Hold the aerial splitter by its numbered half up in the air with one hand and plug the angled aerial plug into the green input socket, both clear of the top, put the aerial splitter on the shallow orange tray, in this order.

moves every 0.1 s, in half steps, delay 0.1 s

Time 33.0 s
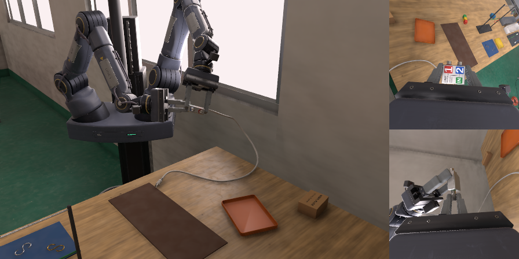C524 R499598524595496469497597477012e411536576 L504596510483571432406467488054e497519619

hold
hold
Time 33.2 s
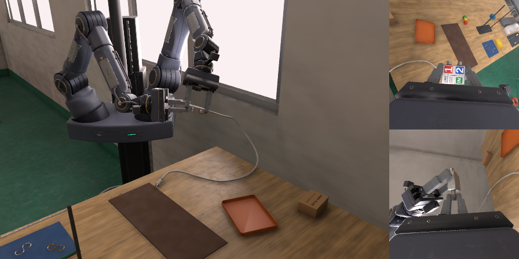C524 R499597523595496470497597477020e411536575 L504596510483571432406467488054e497519618

R496500502
R486500505
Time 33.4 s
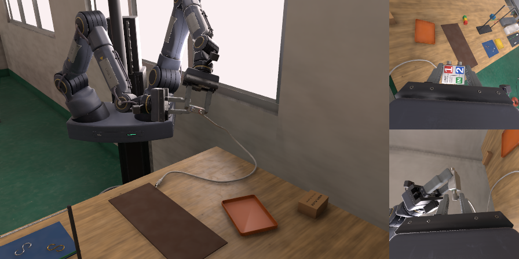C524 R499597523595496470497597477026e411536575 L504596510484571431406467488054e497519618

R476500509e496494505
R456500512e488488506
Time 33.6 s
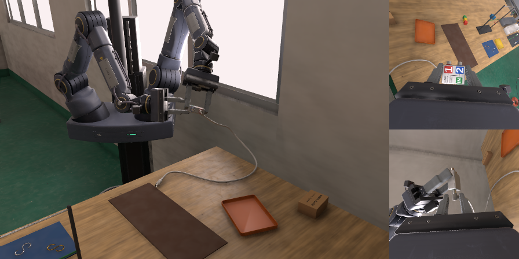C524 R498598524595496470497597477026e411536575 L504596510484571431406467488054e497519618

R443502512 L500498500
R431508496 L508506486501496498500
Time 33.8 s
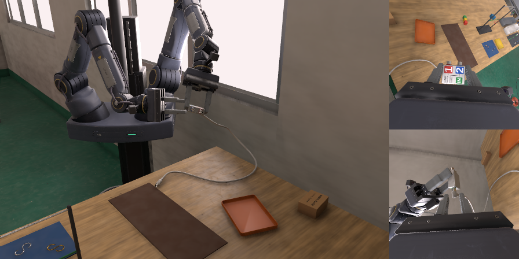C524 R492598525595496470497597477026e408534576 L504596510483571431406467488054e497519618

R430514477 L520516467505490496500
R442516471 L532528444509484494500
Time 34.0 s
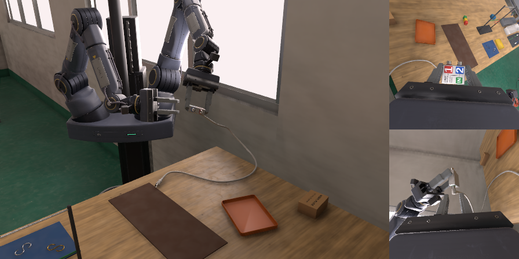C524 R487598525595496470497597477026e406534575 L505596509484571431406467487054e498519617

R456512475e488510479 L542536427512478494500
R478506486 L546538419513476492500
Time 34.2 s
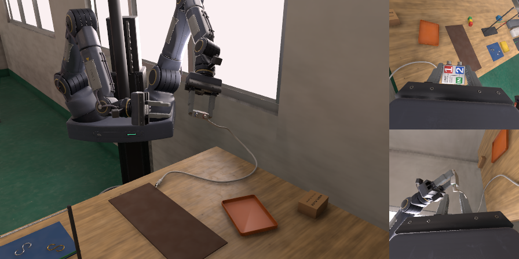C524 R480601521595496470497597477026e403535571 L509601501491575434407470479054e503521606

L547538420512476491500
R498498503 L548538419513476490500
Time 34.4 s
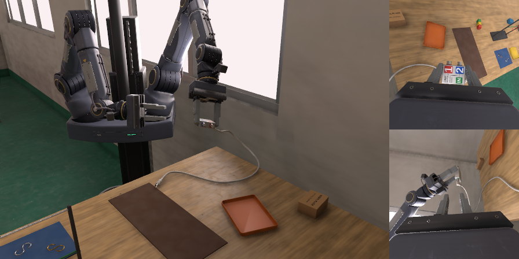C524 R478601519595496470497597477026e403535570 L513604495496577437408473472054e505522601

L547540420514476491500
L547538420514474491500
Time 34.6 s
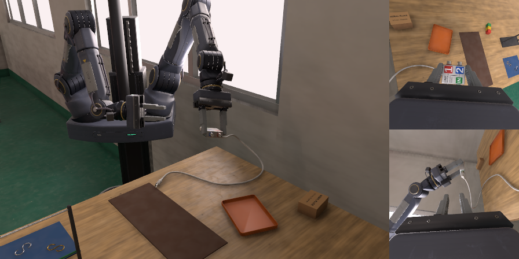C524 R478601519595496470497597477026e403535570 L518608486504580440410477463054e506525591

L547538420512474491500
L546538419512476491500
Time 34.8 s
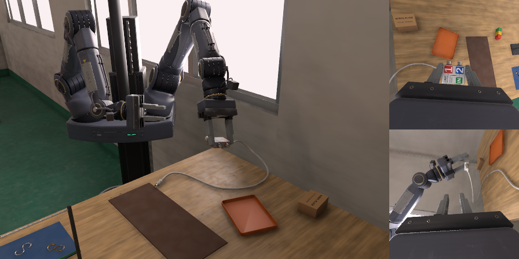C524 R478601519595496470497597477026e403535570 L525614476513584447414483452054e504532574

L546538422513476492500
L546536422513476492500
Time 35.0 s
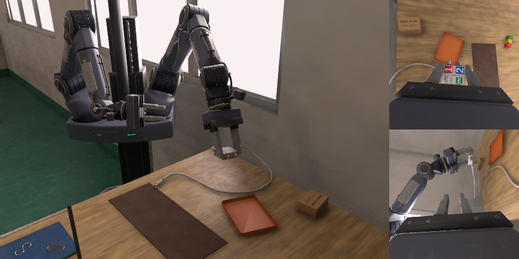C524 R478601519595496470497597477026e403535570 L529618467519586452418487444054e502539563

L546540422513476492500
L542548431512480491500
